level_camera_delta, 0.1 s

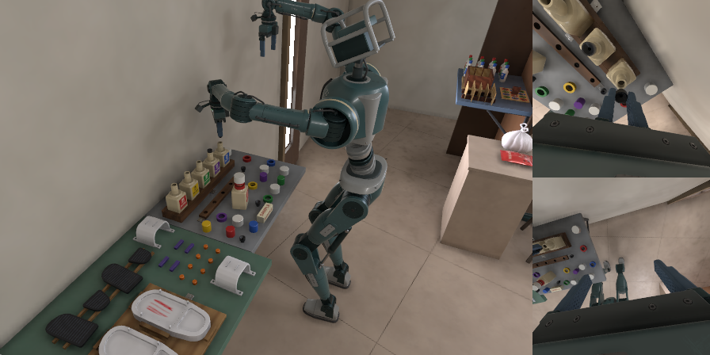R 13 522 1763, 0 100 0, 42 0 91, 110. L -199 790 1451, 0 100 0, -24 0 97, 20. Base. Camera 985, 1 58 81, 100 -1 0

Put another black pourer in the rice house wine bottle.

R500500500 L495504498500500500480 B500500500
